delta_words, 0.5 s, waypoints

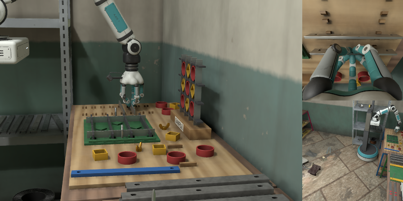R -82 370 1637, 0 100 0, 69 0 73, 7, tips 0 -14 145, 12 -5 145, 6 12 144, -4 6 141, -13 -3 144. Base. Camera 414, 0 21 98, 100 -1 0

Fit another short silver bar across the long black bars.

R left 9 up 36 near 58 ccw 19 close 7t500511494i485508490m495486492r505493495l515499492 B500500500
